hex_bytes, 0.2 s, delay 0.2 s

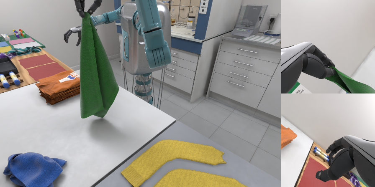R -501 322 1195, -37 88 -29, -71 -47 -52, 60, tips 16 9 124, 21 84 125, 4 85 125. L -186 61 582, -45 87 -20, 80 50 35, 0, tips 15 -36 125, 22 -50 125, 4 -49 126. Base. Camera 1364, 0 54 84, 100 0 0

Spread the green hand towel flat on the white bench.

8008008008008008006068008008008008008008008008008997998397FE818828FFF8008008008008008008008008007D084782A
